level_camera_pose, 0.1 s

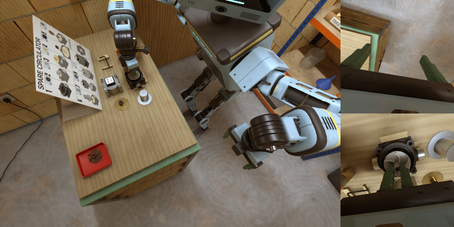R -172 737 567, 0 100 0, 45 0 -89, 15. L 247 606 136, 0 100 0, 46 0 -89, 110. Base. Camera 838, 2 91 41, 100 -3 0
R457684392500600500545500411015 L562652284500600500546500411110 B500500500

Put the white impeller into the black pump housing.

R458685392500600501545500411010
